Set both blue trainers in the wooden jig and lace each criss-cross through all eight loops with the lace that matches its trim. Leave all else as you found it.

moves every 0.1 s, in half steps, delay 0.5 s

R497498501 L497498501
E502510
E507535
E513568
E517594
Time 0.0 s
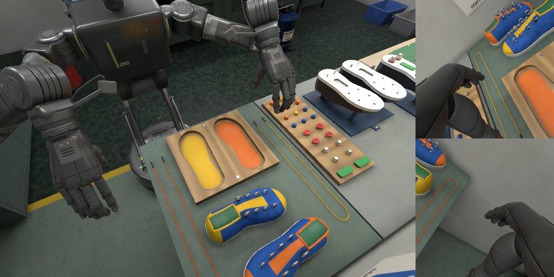C552 R442603299500600500542500409096t515488623i521606624m504606625r487607622l472604602e363590336 L541606368500600500458500591096t515512623i521394624m504394625r487393622l472396602e550607447

E519602
E516587
E510556
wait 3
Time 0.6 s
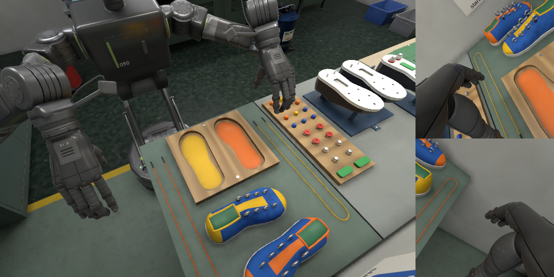C552 R442603298500600500542500409096t515488623i521606624m504606625r487607622l472604602e363590336 L541606368500600500458500591096t515512623i521394624m504394625r487393622l472396602e550607447

hold
hold
hold
R499494502 L499494502
R498480504498500499500e491468505 L498480504e495492497
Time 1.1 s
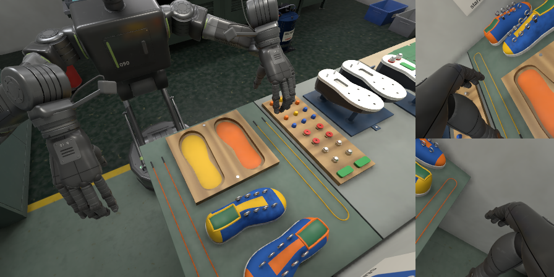C552 R442603298500600500542500409096t515488623i521606624m504606625r487607622l472604602e363590336 L541606368500600500458500591096t515512623i521394624m504394625r487393622l472396602e550607447

R496462505e483436512 L496462505498500499500e489476495
R494444504e484416517 L496446505e486462496
R497448503e491422515 L497446503e485460495
R498458499e495432515 L498458499e485464495
R501476498e494446513 L500474496e486474498
R499494497502500501500e497470507 L502492496502500501500e490492498
hold
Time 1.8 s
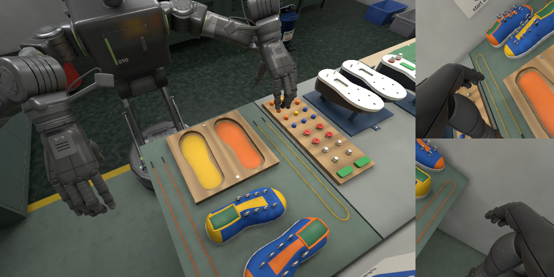C552 R442596299500600499542499409096t515488623i521606624m504606625r487607622l472604602e360579337 L541599368500600499458501591096t515512623i521394624m504394625r487393622l472396602e549603447

hold
hold
hold
hold
B504502500
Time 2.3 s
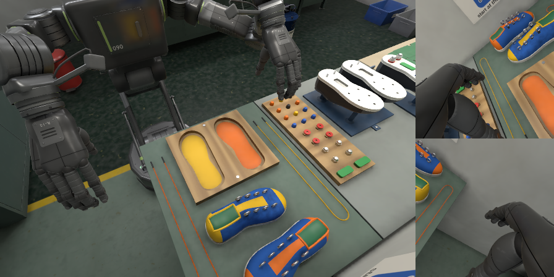C552 R442591299500600500542500409096t515488623i521606624m504606625r487607622l472604602e359568340 L541594368499600500458499591096t515512623i521394624m504394625r487393622l472396602e546598446

B513507501
B525514502
B537520503
B547525503
B554529504
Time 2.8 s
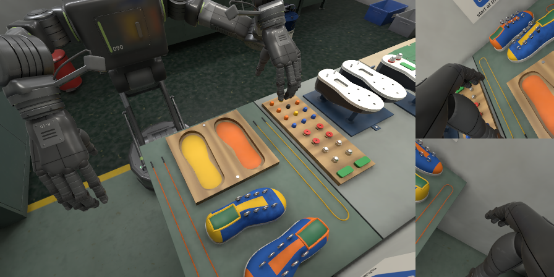C552 R442591299500600500542500409096t515488623i521606624m504606625r487607622l472604602e360568340 L541594368500600500458500591096t515512623i521394624m504394625r487393622l472396602e546598446

B556530504
L499498502 B554529504
B550526503
R493494505 B542523503
B532517503
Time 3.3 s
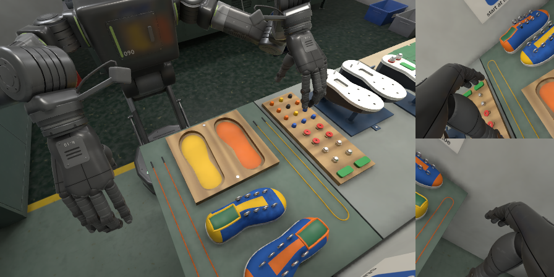C552 R462591285500600500543500410096t515488623i521606624m504606625r487607622l472604602e379568326 L560594355500600500457500590096t515512623i521394624m504394625r487393622l472396602e564598434

B520511502
hold
hold
hold
hold
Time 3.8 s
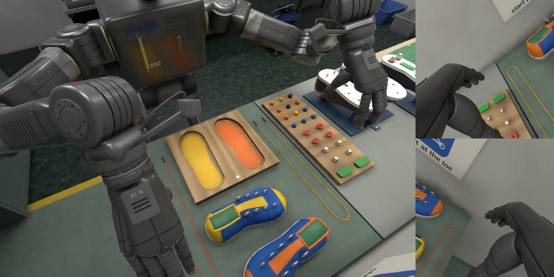C552 R487591269499600500544500410096t515488623i521606624m504606625r487607622l472604602e402568309 L584594340499600500456499590096t515512623i521394624m504394625r487393622l472396602e587598419

hold
hold
hold
hold
hold
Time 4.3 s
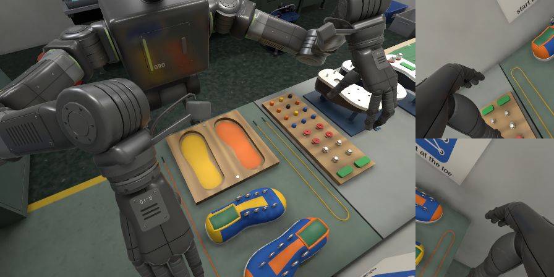C552 R487590269500600500544500410096t515488623i521606624m504606625r487607622l472604602e403568308 L584593340500600500456500590096t515512623i521394624m504394625r487393622l472396602e588598418

hold
hold
hold
R502498505502500496500
R506498510504502491500
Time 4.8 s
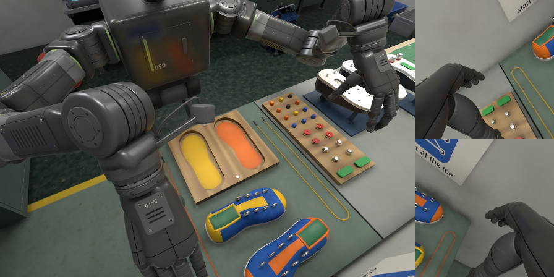C552 R488591268500600500544500410096t515488623i521606624m504606625r487607622l472604602e404568308 L585594340500600500456500590096t515512623i521394624m504394625r487393622l472396602e588598418

R509498513510502485500e493494501
R514498518514504480500e483492503
R517494524518504473500e486494502
R523494531522506469500e481500502
R525488535528510465500e480492504
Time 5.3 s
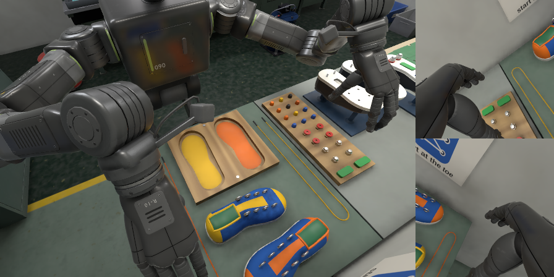C552 R489591269502600501544500410096t515488623i521606624m504606625r487607622l472604602e404569308 L585594340500600500456500590096t515512623i521394624m504394625r487393622l472396602e588598418

R527486540535512459500e476496504
R529474545543514454500e471496506
R526470546550518453500e468498506
R524456545556522450500e464494509
R522446546565524445500e461490512
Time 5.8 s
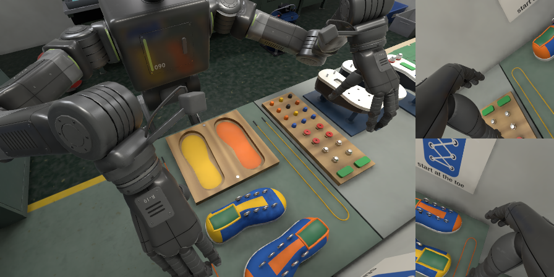C552 R495590276526595518540506409096t515488623i521606624m504606625r487607622l472604602e399567308 L585594340500600500456500590096t515512623i521394624m504394625r487393622l472396602e588598418

R515436541575528443500e458492513
R507426530582532442500e458498513
R497420514590534444500e457498515
R487412500598536441500e454498517
R475412483605538440500e452494521
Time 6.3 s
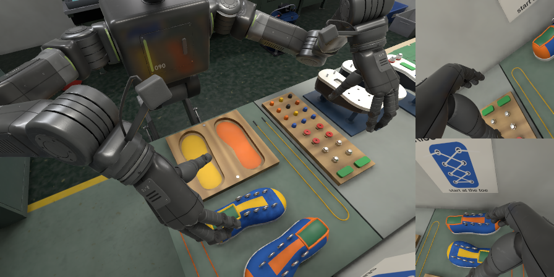C552 R504580288566560546532532411096t515488623i521606624m504606625r487607622l472604602e391565310 L585594340499600500456500590096t515512623i521394624m504394625r487393622l472396602e588598418

R460418463614538440500e452502521
R446422442618540437500e453496524
R432446429621540439500
R423456420625540437500
R418476422624536434500
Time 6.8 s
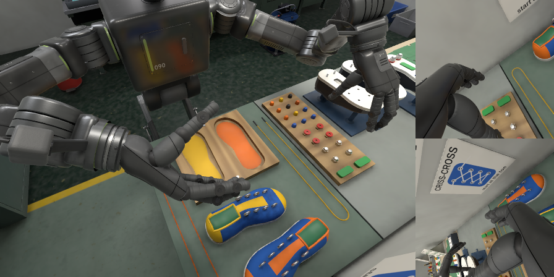C552 R504557290591480536538576447096t515488623i521606624m504606625r487607622l472604602e379564315 L585594340499600500456500590096t515512623i521394624m504394625r487393622l472396602e588598418

R422494433621532435500
R430508448618526437500
R442522463615522438500
R453536477610520440500
R461548492605520445500
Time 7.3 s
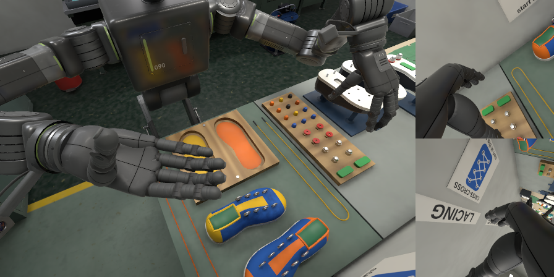C552 R486542269563437455574566512096t515488623i521606624m504606625r487607622l472604602e368564321 L585594340500600500456500590096t515512623i521394624m504394625r487393622l472396602e588598418

R464558505603522448500
R467566517601522454500
R471574528598522459500
R474576539596524463500
R478574549590526466500
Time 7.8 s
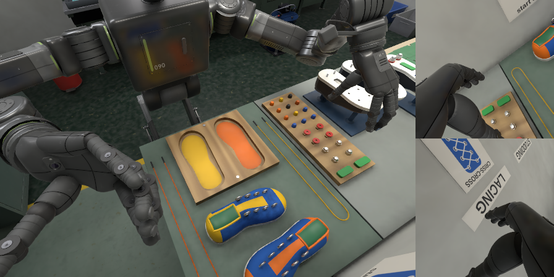C552 R470551258525490404596494526096t515488623i521606624m504606625r487607622l472604602e362564325 L585594340500600500456500590096t515512623i521394624m504394625r487393622l472396602e588598418

R478572558585526473500
R479568565579526479500
R480560568575524483500e491494509 Le500498500
R482554569569524487500
R482546569562522492500
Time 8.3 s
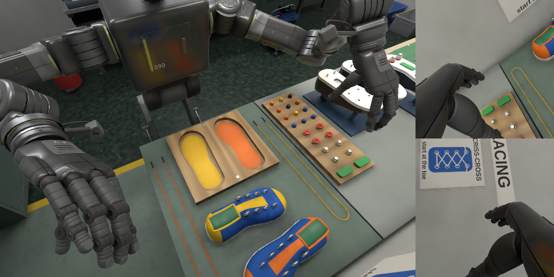C552 R463573266516562423587454481096t515488623i521606624m504606625r487607622l472604602e359565327 L585594340500600500456500590096t515512623i521394624m504394625r487393622l472396602e588598418

R483540567555522496500
R483532563548518497500
R485526557541516498500
R487520549535514502500
R489514541528512502500
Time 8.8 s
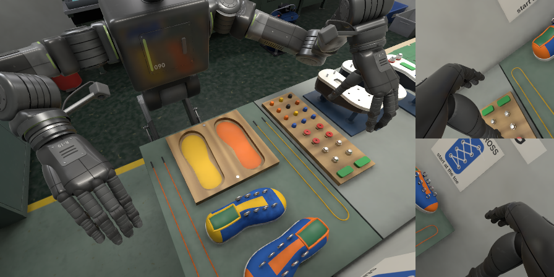C552 R458590284515594471572469438096t515488623i521606624m504606625r487607622l472604602e357565329 L585594340500600500456500590096t515512623i521394624m504394625r487393622l472396602e588598418

R490510533521508502500
R493506523515506501500
R496504513509504500500
R496500507504502500500
R498498504
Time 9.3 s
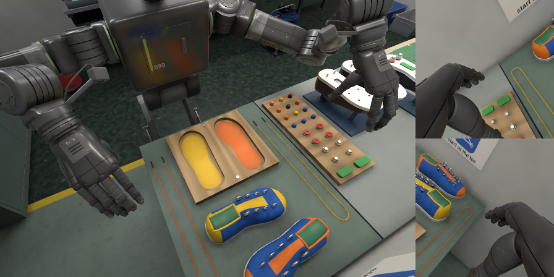C552 R454597299514599503561494421096t515488623i521606624m504606625r487607622l472604602e355565330 L585594340500600500456500590096t515512623i521394624m504394625r487393622l472396602e588598418

hold
hold
hold
hold
hold
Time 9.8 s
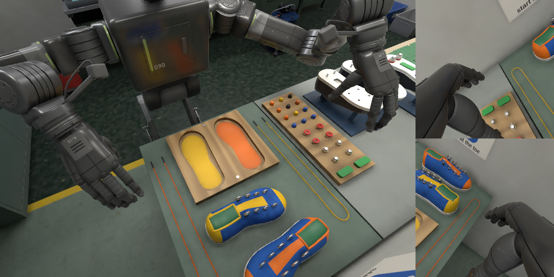C552 R453598302514598510559500419096t515488623i521606624m504606625r487607622l472604602e355566331 L585594340500600500456500590096t515512623i521394624m504394625r487393622l472396602e588598418

R498496504
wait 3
R511504501499500502500t500505501i500495501m500495500r500495500l500497502
R530510499499502502500
R564526496497506505500t500504501i500495501m500495500r500495500l500497502e561480452
R597542492496508507500t500505501m500499500r500496500l500497502e596474431
R622552491496510509500t500514502i500493501m500497500
R631556491496510507500t500503500i500499500m500499500r500499500
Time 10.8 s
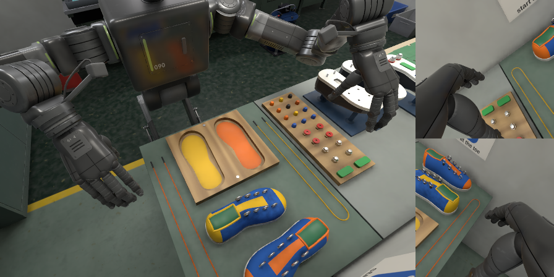C552 R454598302514598510559500419096t515489623i521604625m504605625r488605622l472604603e355565330 L584594340500600500456500590096t515512623i521394624m504394625r487393622l472396602e588598418

R631556491495512506500t500509501i500495501m500496500
R630556490494512508500t500494499i500502499m500499500e655502456
R629548492492512507500i500502499e656506472
R629538492492512507500e657508488
R625522490493510505500e648510502
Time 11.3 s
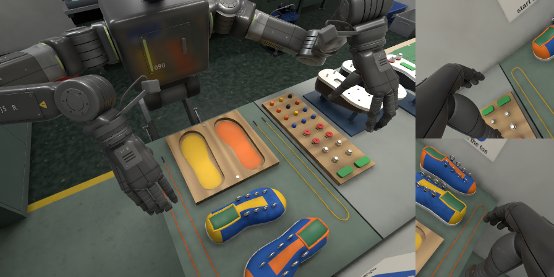C552 R478609300509599507553502415081t515502626i521596626m504599625r488599622l472598606e381561315 L585594340500600500456500590096t515512623i521394624m504394625r487393622l472396602e588598418

R614508491495510506500e633502514
R579500494496508505500
R544498497
R515496496
hold
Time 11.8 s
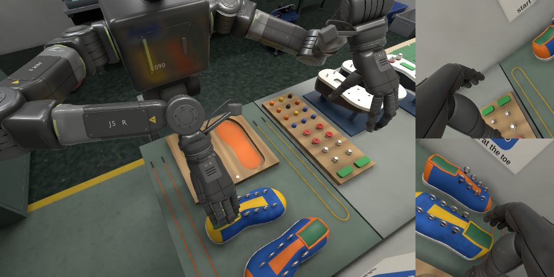C552 R511620297502600502545501411087t515496625i521598625m504598625r488599622l472598606e420563308 L585594340500600500456500590096t515512623i521394624m504394625r487393622l472396602e588598418

hold
hold
hold
R497504501t500505500i500494500m500494500r500495500l500495502
R497514501t500510500m500489500r500489500
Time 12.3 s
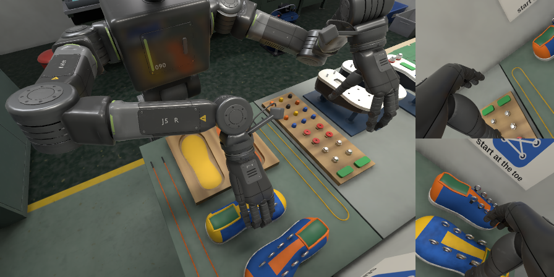C552 R523620296500600500541500409087t515496625i521598625m504598625r488599622l472598606e433563311 L585594340500600500456500590096t515512623i521394624m504394625r487393622l472396602e588598418

R498532504500498500500i500495500m500495500r500495500l500495502
R498550504t500503500i500494500m500495500r500495500l500498501
R498564504t500499500i500498500m500499500r500497500
R497568501t500509500i500494501m500496500e509534500
R497566501t500501500i500498500m500499500e511534501
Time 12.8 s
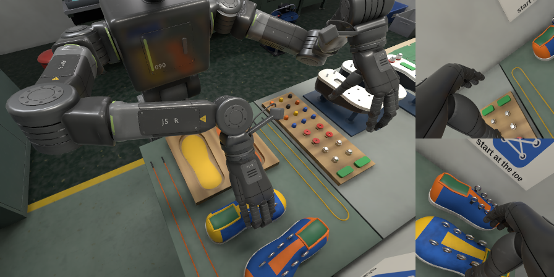C552 R523622296500600500542500409076t515501625i521593625m504592625r488593622l473592608e433564311 L585594340500600500456500590096t515512623i521394624m504394625r487393622l472396602e588598418

R497558501t500504500i500496500m500498500e508532502
R496546500t500499500i500501500m500501500e506526501
R498528499m500501500
Rt501504500i500497500m500499500r500495500l500496500
Rt501512500i500492500m500496500r500494500l500494500
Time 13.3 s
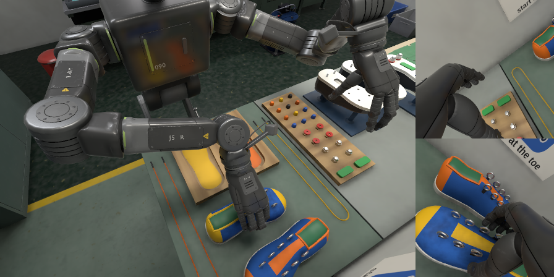C552 R523637296500600500542500409064t515507625i521586626m504587625r488588622l473590609e435572310 L585594340500600500456500590096t515512623i521394624m504394625r487393622l472396602e588598418

Rt502522499i500488500m500494499r500497500
Rt503536496i500482499m500491499r500496500
Rt504548489i500475497m500488498r500494499l500497501
Rt504548489i500474497
Rt504547487i499472495m500486497r500493499l500497501
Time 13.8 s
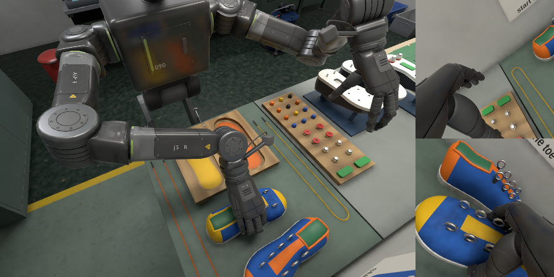C552 R523644296500600500542500409068t515504624i521588625m504586625r488586622l473585609e436575310 L585594340500600500456500590096t515512623i521394624m504394625r487393622l472396602e588598418

Rt503546487r500493500l500498500
Rr500493500
Rr501493500
hold
R497498501r501493499l501498500
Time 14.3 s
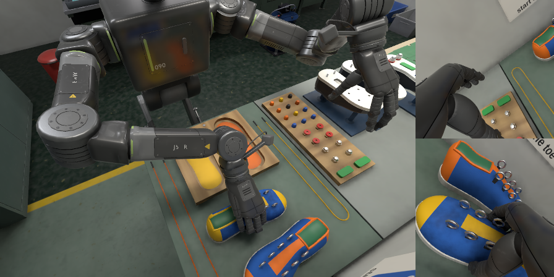C552 R523644297500600500543500410059t515510625i521585625m504583625r487584621l472583610e435575310 L585594340500600500456500590096t515512623i521394624m504394625r487393622l472396602e588598418

hold
hold
hold
R496498500
hold
Rt501544488l500498500
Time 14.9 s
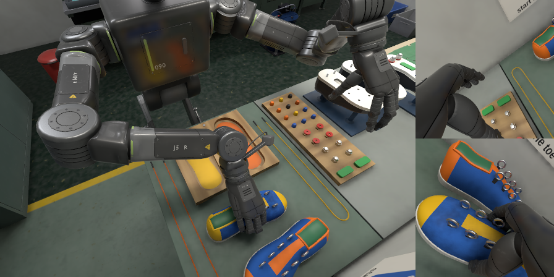C552 R523644296500600500542501409058t516511625i520585625m504583625r488583622l473582609e435575310 L585594340500600500456500590096t515512623i521394624m504394625r487393622l472396602e588598418

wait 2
R497490501
R497478501
R497454501
R496432503498498499500t500544487m501488498l501497500
R489436508498490499500
R477452515498482499500
R457474528498466499500e441480489
R442484536498454499500e419486487
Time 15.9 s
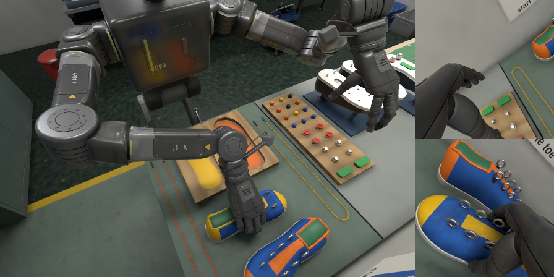C552 R523642296499600501542501409058t516511625i520585625m504583625r488582621l472581609e435574310 L585594340499600500456500590096t515512623i521394624m504394625r487393622l472396602e588598418

R431492544500446500500e407492490
R432494547500444500500e409496495
R441494551498442499500e418494500
R450496556498442499500t499544487i500474496l501498500e434494503
R460494558500444500500e446492505
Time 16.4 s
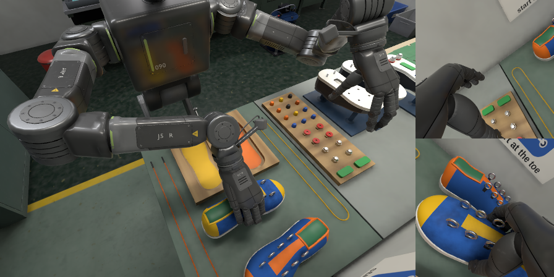C552 R517632300500600499557499418058t516511625i520584625m504583625r488582621l473581609e422568308 L585594340499600500456500590096t515512623i521394624m504394625r487393622l472396602e588598418

R466492561499444502500e457492506
R468494565497444501500e466490506
R468494565498444499500e472488506
R466494564500442500500e472488506
R467492562499442502500e484492505
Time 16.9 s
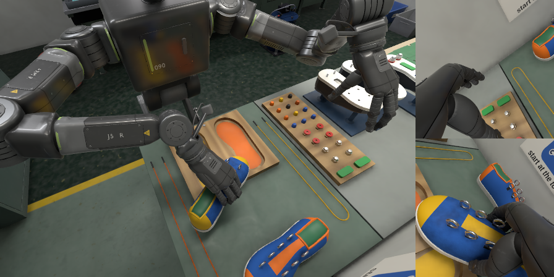C552 R503632313501600498590498455058t515510625i521584625m504582625r488582621l473581609e403567308 L585594340500600500456500590096t515512623i521394624m504394625r487393622l472396602e588598418

R469494563497442501500e489492504
R470496561497444501500e495498502
R472494553498452499500e496502503
R476496544500460500500e496506500
R484508528500476500500e504508500
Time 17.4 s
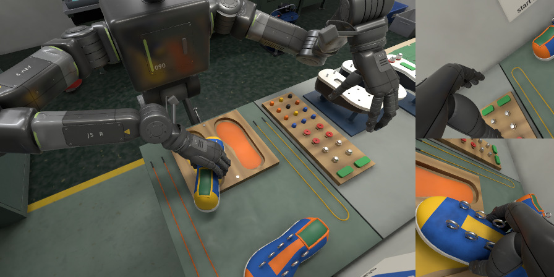C552 R495632329502600498600498504058t514510625i521584625m504583625r488583621l473581609e395565309 L585594340500600500456500590096t515512623i521394624m504394625r487393622l472396602e588598418

R491518513500488500500
R496514505
R499504502
R500494500
R499494502498500499500
